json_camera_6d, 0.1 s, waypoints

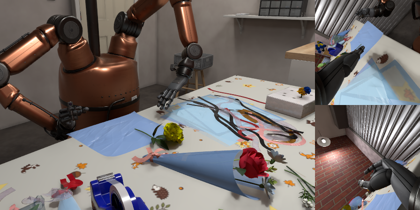R -249 13 862, 89 -30 -35, -40 -13 -91, 12, tips 13 22 104, 13 56 105, 5 37 63, -9 34 55. L 62 -1 1036, 0 93 36, 62 -29 73, 25, tips 47 -87 63, 23 -121 81, 3 -129 85, -15 -123 81. Camera 1148, 1 -94 -35
{"right": {"position": [-0.249, 0.013, 0.862], "rotation": [-0.227, -0.945, 0.235, -0.399, -0.130, -0.908], "gripper": 0.012, "thumb": [0.013, 0.022, 0.104], "index": [0.013, 0.056, 0.105], "middle": [0.005, 0.037, 0.063], "ring": [-0.009, 0.034, 0.055]}, "left": {"position": [0.062, -0.001, 1.036], "rotation": [-0.788, -0.219, 0.575, 0.616, -0.288, 0.733], "gripper": 0.025, "thumb": [0.047, -0.087, 0.063], "index": [0.023, -0.121, 0.081], "middle": [0.003, -0.129, 0.085], "ring": [-0.015, -0.123, 0.081]}}

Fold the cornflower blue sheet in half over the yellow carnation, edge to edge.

{"right": {"position": [-0.274, 0.026, 0.874], "rotation": [-0.532, -0.845, -0.055, -0.530, 0.383, -0.757], "gripper": 0.011, "thumb": [0.013, 0.021, 0.104], "index": [0.013, 0.056, 0.105], "middle": [0.005, 0.037, 0.063], "ring": [-0.008, 0.034, 0.055]}, "left": {"position": [0.062, -0.001, 1.036], "rotation": [-0.788, -0.219, 0.575, 0.615, -0.290, 0.733], "gripper": 0.024, "thumb": [0.046, -0.087, 0.062], "index": [0.023, -0.121, 0.080], "middle": [0.003, -0.129, 0.085], "ring": [-0.015, -0.124, 0.080]}}
